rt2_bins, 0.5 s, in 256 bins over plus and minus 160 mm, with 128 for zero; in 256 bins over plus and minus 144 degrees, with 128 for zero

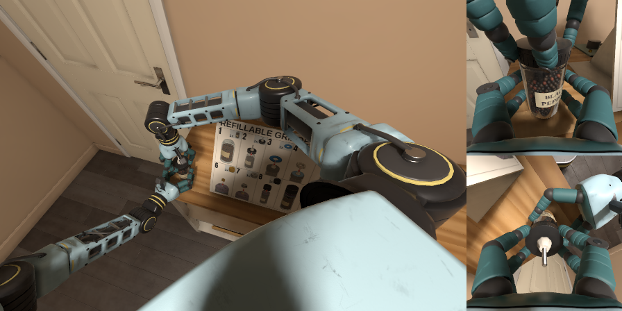R 497 -76 993, 0 0 -100, 0 100 0, 38, tips 19 -27 130, 19 27 130, -19 28 130, -19 -28 130. L 495 -74 929, 48 -86 -17, -88 -48 0, 49, tips 19 31 130, 19 -34 131, -19 -34 131, -19 32 131. Base. Head -35 57. Camera 110 -40 1556, 45 -31 -84, -57 -82 0

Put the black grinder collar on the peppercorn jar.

0 128 129 128 128 128 128 159 129 101 138 126 168 151 126 169 151 126 87 150 128 128 128 128 128 128 176 128 128 128 128 128 128 128 128 128 128 128 128 128 128 128 128 128
